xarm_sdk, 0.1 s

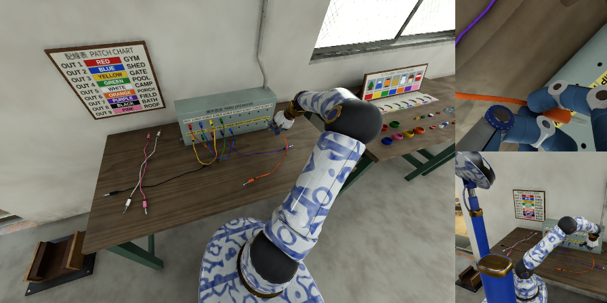R 577 -293 125, 42 9 -90, 88 20 43, 14, tips 0 28 102, 8 1 130, -8 1 130. Base. Camera 15 128 705, 63 -19 -75, -29 -96 0
arm.set_servo_cartesian([577.4, -293.1, 124.8, 154.7, 0.3, 102.6])
arm.set_gripper_position(83)
arm.move_thumb(0.0, 28.3, 102.3)
arm.move_index(8.2, 0.7, 129.9)
arm.move_middle(-8.2, 0.9, 129.9)
base.move(0.0, 0.0, 0.0)

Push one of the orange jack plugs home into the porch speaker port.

arm.set_servo_cartesian([589.0, -310.2, 82.5, 156.5, 1.0, 96.9])
arm.set_gripper_position(0)
arm.move_thumb(0.0, 28.2, 102.4)
arm.move_index(-2.1, -0.3, 122.9)
arm.move_middle(3.8, 0.4, 121.9)
